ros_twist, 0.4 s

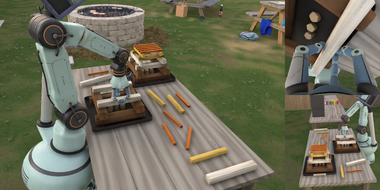R 237 32 120, 0 0 -100, -26 -97 0, 23, tips 0 -29 146, 7 13 140, -6 13 140. Base. Camera -246 -858 763, 49 70 -52, 82 -57 2

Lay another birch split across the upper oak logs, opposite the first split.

twist: {linear: {x: 0.000, y: 0.000, z: -0.012}, angular: {x: 0.00, y: 0.00, z: 0.00}}
gripper: {position: 0.063}
thumb: {thumb_x: 0.000, thumb_y: -0.061, thumb_z: 0.016}
index: {index_x: 0.073, index_y: 0.039, index_z: 0.022}
middle: {middle_x: -0.076, middle_y: 0.039, middle_z: 0.021}
cmd_vel: {linear: {x: 0.000, y: 0.000}, angular: {z: 0.000}}
